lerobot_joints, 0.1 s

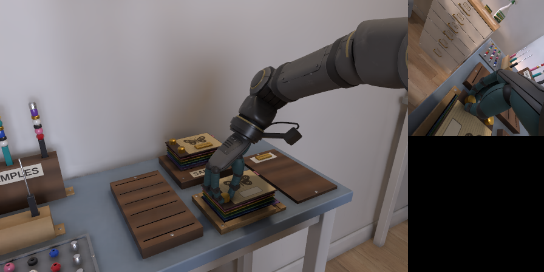R joints 35 33 24 85 25 72 -107, 495 -33 59, 0 0 -100, 11 99 0, 10, tips 12 27 104, 20 51 105, 5 49 105. Torso joints 425. Base. Camera 99 268 399, 77 -50 -40, -55 -84 -2
{"j1.pos": 35.0, "j2.pos": 33.1, "j3.pos": 23.7, "j4.pos": 84.8, "j5.pos": 24.9, "j6.pos": 71.9, "j7.pos": -107.4, "grip.pos": 13, "thumb_x.pos": 12.5, "thumb_y.pos": 27.1, "thumb_z.pos": 104.4, "index_x.pos": 19.5, "index_y.pos": 51.2, "index_z.pos": 105.3, "middle_x.pos": 4.9, "middle_y.pos": 49.0, "middle_z.pos": 105.3, "t1.pos": 425.4, "forward.pos": 0.0, "left.pos": 0.0, "turn_left.pos": 0.0}

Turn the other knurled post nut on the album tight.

{"j1.pos": 36.3, "j2.pos": 20.0, "j3.pos": 21.4, "j4.pos": 103.2, "j5.pos": 36.2, "j6.pos": 49.2, "j7.pos": -89.8, "grip.pos": 0, "thumb_x.pos": 13.7, "thumb_y.pos": 38.1, "thumb_z.pos": 101.4, "index_x.pos": 18.8, "index_y.pos": 46.5, "index_z.pos": 103.3, "middle_x.pos": 4.8, "middle_y.pos": 44.1, "middle_z.pos": 103.3, "t1.pos": 425.4, "forward.pos": 0.1, "left.pos": 0.1, "turn_left.pos": 0.0}
